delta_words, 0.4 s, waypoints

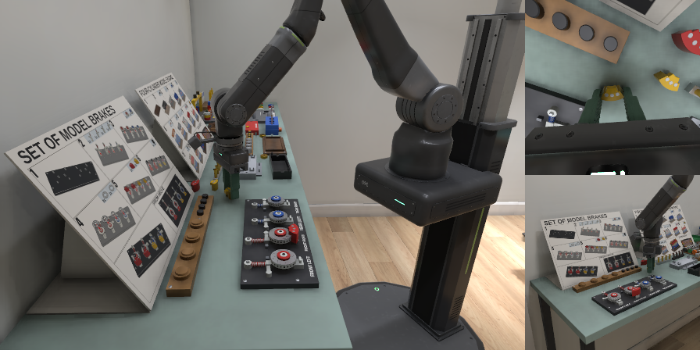R -81 384 815, 0 100 1, -48 0 88, 32. Base. Camera 405, 0 38 92, 100 0 0

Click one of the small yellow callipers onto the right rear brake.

R right 30 up 50 near 10 cw 6 close 31 B500500500
